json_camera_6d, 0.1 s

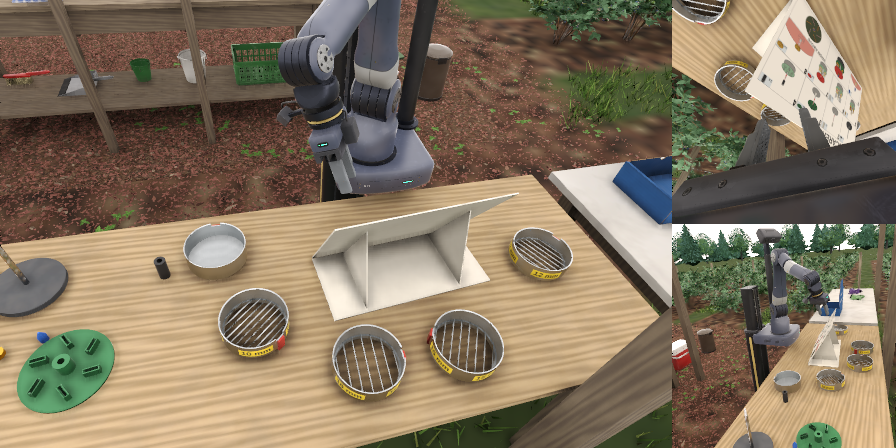R 21 -84 770, 30 76 58, 18 -64 74, 40. Base. Camera 835, 5 -70 -72
{"arm": {"position": [0.021, -0.084, 0.770], "rotation": [-0.936, 0.121, 0.329, 0.179, -0.643, 0.745], "gripper": 0.040}, "base": [0.000, 0.000, 0.000]}

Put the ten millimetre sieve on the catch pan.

{"arm": {"position": [-0.026, -0.054, 0.764], "rotation": [-0.970, 0.003, 0.241, 0.173, -0.688, 0.704], "gripper": 0.038}, "base": [0.000, 0.000, 0.000]}
